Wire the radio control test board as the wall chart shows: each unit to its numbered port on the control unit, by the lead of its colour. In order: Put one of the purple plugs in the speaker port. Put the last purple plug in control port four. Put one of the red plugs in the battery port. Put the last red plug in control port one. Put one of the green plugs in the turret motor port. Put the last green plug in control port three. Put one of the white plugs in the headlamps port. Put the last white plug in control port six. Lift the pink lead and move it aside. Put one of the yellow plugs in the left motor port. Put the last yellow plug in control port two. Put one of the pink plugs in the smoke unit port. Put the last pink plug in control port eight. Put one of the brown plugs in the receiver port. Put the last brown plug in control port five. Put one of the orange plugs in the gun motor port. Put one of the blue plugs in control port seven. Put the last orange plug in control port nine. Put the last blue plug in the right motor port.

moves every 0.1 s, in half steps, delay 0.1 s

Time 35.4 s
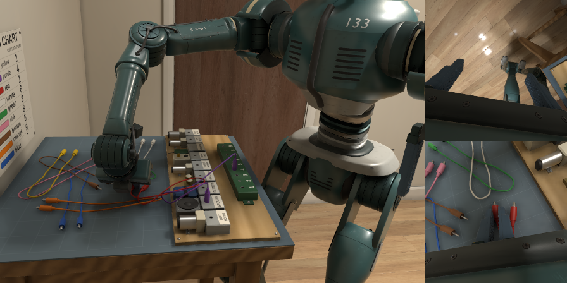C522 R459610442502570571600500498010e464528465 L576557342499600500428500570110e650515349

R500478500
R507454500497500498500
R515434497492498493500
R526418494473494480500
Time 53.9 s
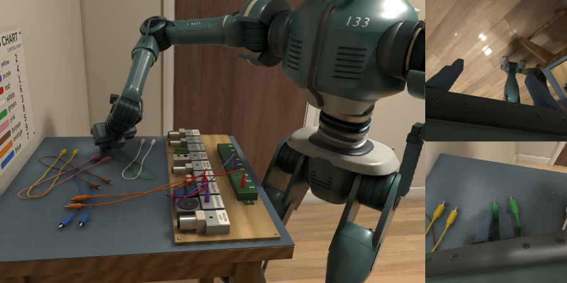C522 R426610496457571556579500561011e462528527 L576557342499600500428500570110e650514349

R500498500
R500490500
R503478499
R510458494499500497500
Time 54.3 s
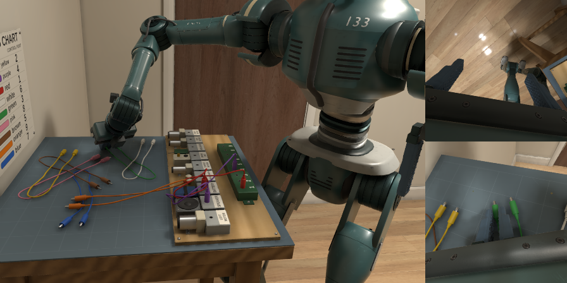C522 R426608496457571556579500561010e462528527 L576557342499600500428500570110e650514349

R520440489498498492500
R540426475495494472500
R559422462492490449500
R570434455487486435500
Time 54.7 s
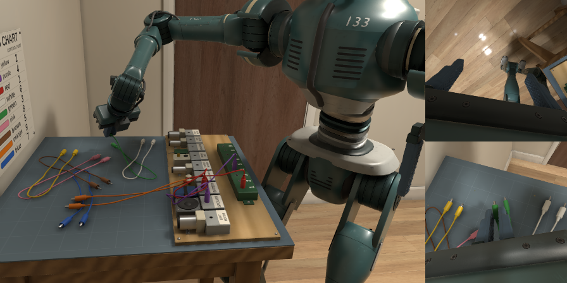C522 R433595492465578553576491564010e464524532 L576557342499600500428500570110e650514349

R576446452481484429500
R580460449478480427500
R581470448472478428500
R584478447465478429500e501492503 Le502500501
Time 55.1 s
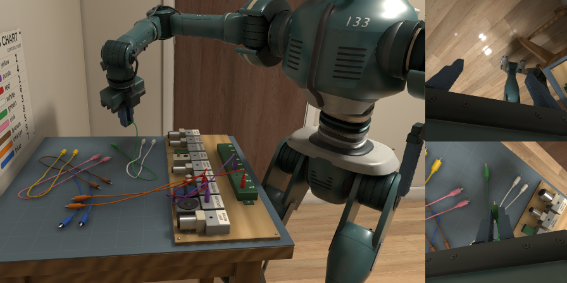C522 R449584482503592539556466576010e465520534 L576557342499600500428500570110e650514349

R586486448458478432500
R586494448454478436500
R588502447450478439500
R588514447448482442500
